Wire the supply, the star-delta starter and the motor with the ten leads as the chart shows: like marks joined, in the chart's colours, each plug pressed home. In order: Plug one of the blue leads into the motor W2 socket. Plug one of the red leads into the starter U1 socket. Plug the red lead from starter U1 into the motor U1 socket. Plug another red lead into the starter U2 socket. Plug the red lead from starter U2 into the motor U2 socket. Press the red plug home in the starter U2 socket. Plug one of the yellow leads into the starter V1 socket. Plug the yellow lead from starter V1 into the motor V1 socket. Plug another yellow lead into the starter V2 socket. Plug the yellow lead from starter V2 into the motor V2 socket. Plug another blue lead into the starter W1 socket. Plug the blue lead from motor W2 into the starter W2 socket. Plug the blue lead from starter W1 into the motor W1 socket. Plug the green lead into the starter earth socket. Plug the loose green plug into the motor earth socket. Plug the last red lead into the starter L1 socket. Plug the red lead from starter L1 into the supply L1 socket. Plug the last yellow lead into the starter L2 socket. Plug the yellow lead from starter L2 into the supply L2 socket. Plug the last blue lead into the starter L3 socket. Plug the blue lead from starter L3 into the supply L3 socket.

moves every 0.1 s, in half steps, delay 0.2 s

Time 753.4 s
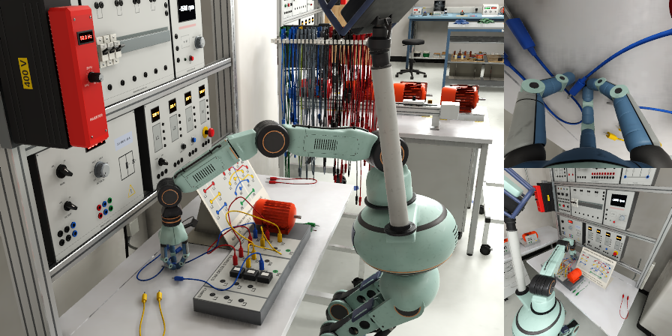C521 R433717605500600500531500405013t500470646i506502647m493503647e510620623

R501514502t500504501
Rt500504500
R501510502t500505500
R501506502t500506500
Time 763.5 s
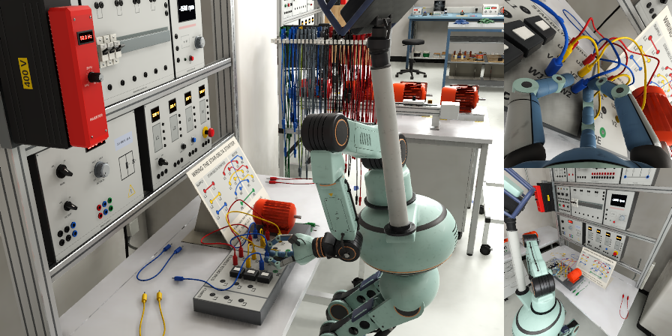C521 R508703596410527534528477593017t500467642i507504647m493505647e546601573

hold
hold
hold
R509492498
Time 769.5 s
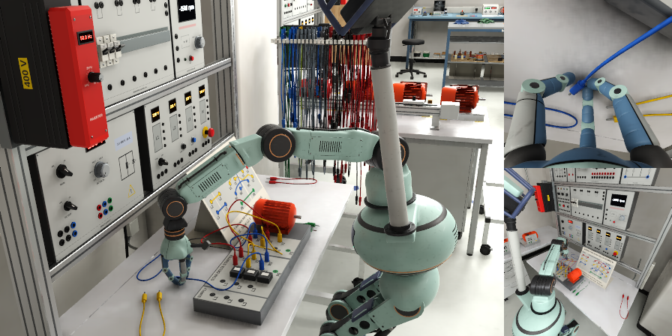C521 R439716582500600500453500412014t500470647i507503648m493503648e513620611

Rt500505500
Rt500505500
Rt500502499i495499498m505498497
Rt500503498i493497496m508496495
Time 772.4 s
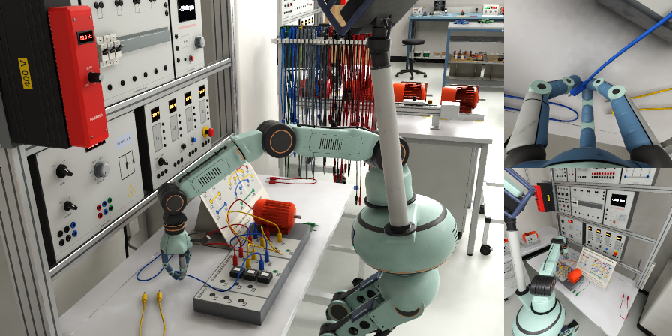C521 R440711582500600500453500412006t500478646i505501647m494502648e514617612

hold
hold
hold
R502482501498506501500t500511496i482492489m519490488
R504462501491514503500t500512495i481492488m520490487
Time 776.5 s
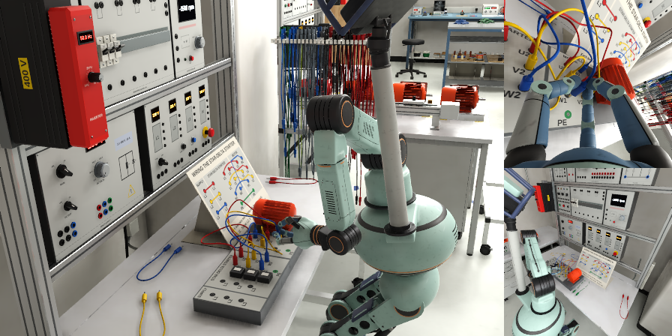C521 R516693611432525569565476572005t500479646i505500647m495502648e547593577

hold
hold
Rt500512495
hold
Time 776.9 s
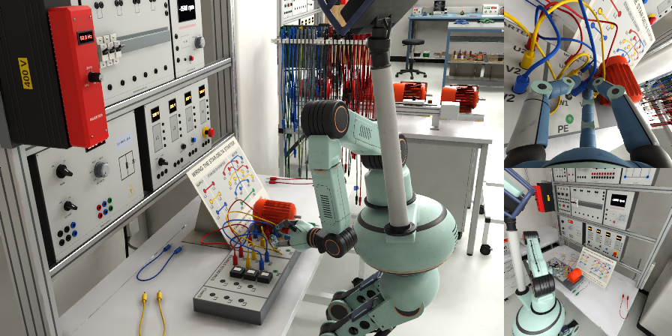C521 R515695612432526569565476572005t500479646i506500647m495502648e546594578

hold
hold
hold
hold
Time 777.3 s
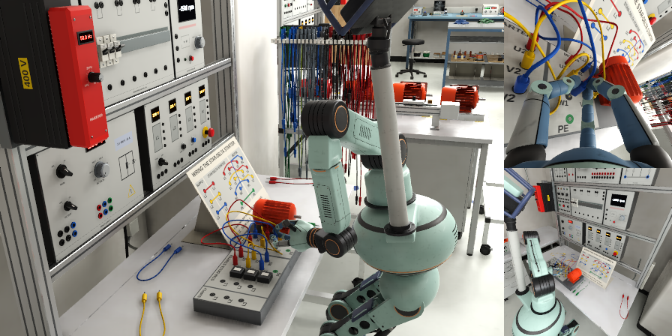C521 R515695612432526569565476572005t500479646i506500647m495502648e546594578

R500498500
R502490501
R501484502
R501488502
hold
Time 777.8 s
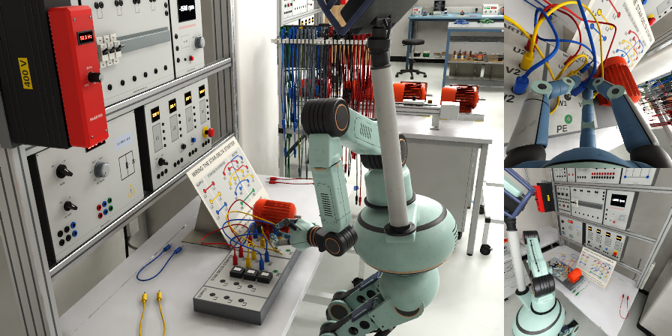C521 R515693612432526569565476572005t500479646i506500647m495502648e547592579

hold
R498508501
R497516503
R496518505
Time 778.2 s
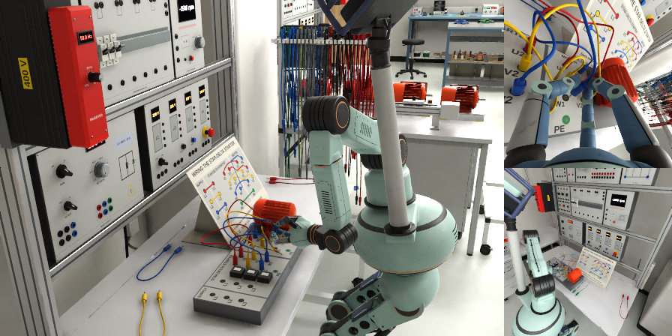C521 R515693612432526569565476572005t500479646i506500647m495502648e546592579

R496518505
R496514505
R498510506
R499506504
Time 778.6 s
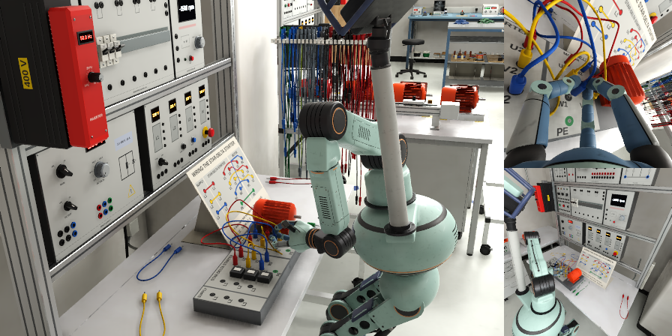C521 R514697613432526569565476572005t500479646i506500647m495502648e544596578

R499504502
R499504502
R500504500
hold
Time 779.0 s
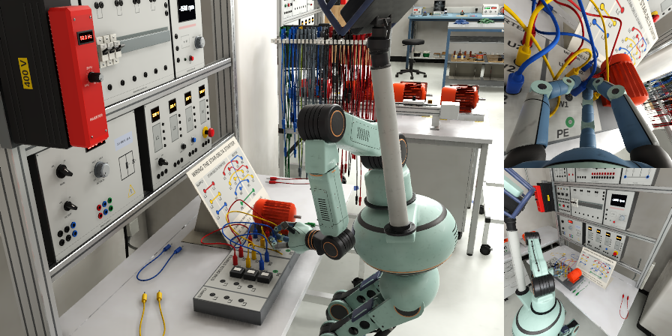C521 R514698614432526569565476572005t500479646i506500647m495502648e543597578

hold
hold
R500504500
R502508501
R502508499
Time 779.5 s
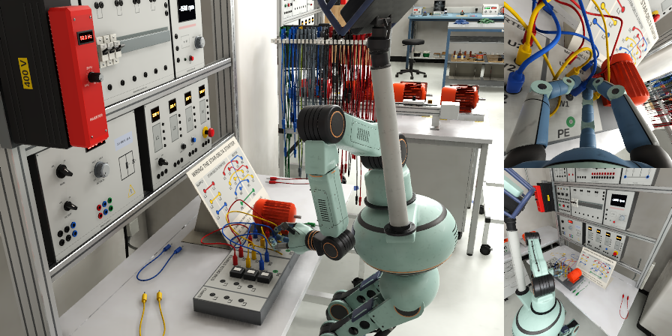C521 R514699614432526569565476572005t500479646i506500647m495502648e543597578

R504508499
R505506497t500514494i478490485m521488484
R505504497t500515493i476489483m523487482
R502504499t500517492i474488480m525485480
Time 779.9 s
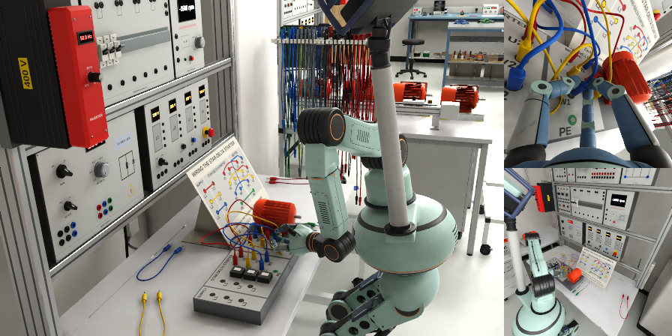C521 R515700614432526569565476572005t500479646i506500647m495503648e543599577

R500506500
hold
hold
hold
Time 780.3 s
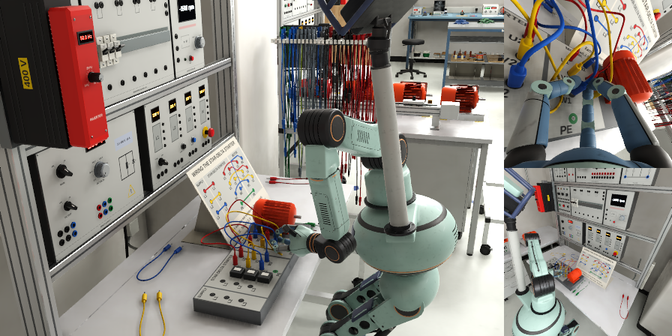C521 R515700614432525569565476572005t500480646i506500647m496502648e543599576

hold
R499502502t500520490i471486476m529483475
R498502501t500528484i463482464m536479463
R498504501t500529483i462481462m537479461
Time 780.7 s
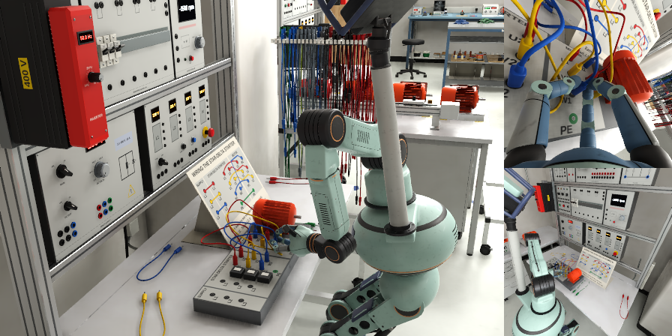C521 R515701614432526569565476572005t500480646i506500647m496502648e543599576

R499506502
R499508502493500494500t500528483m537478461
R498512501488500490500
R499516502492500491500
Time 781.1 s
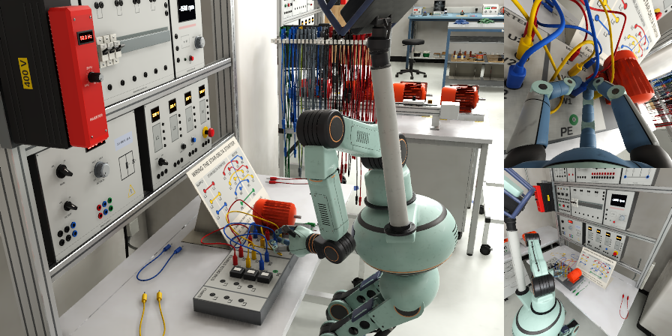C521 R514701614433528568564477573004t500481645i506501647m496503647e543599577

R500518500
hold
R500510500
hold
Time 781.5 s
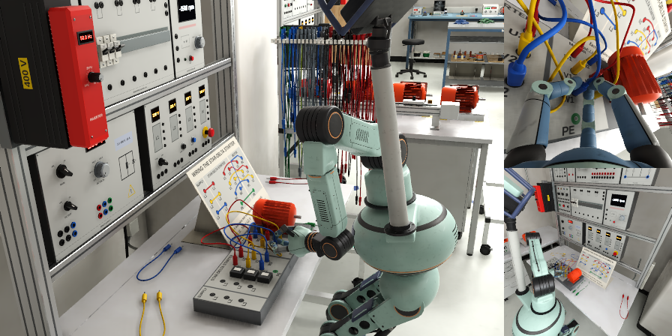C521 R514703614433532568564477574004t500482645i506501647m496503647e542598578

hold
R500504500i461481461
R500500500
R500500500
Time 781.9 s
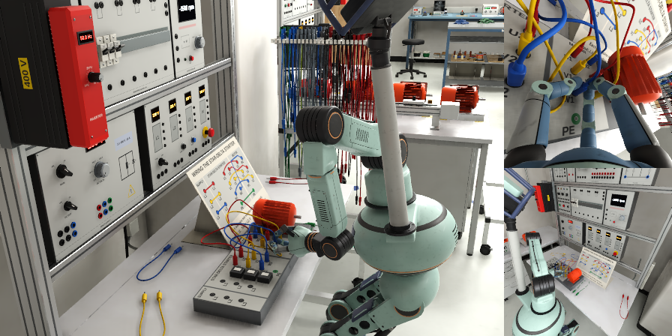C521 R514703614433532568564477574004t500482645i506501647m497503647e542598578

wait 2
Rt500493499i493499495m505497497
Rt500487498i501504500m496502501
Rt500489496i501504499m496503500
Rt500484499m499501500
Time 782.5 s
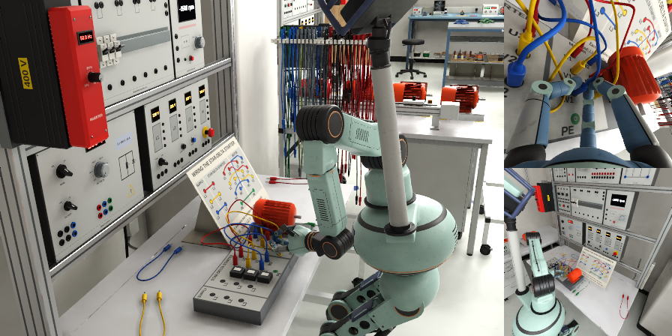C521 R514703614434532568564477574006t500479644i506501647m495503648e542597579

Rt500493502m500500499
Rt500497504m500499499
Rt500502504
Rm499500499
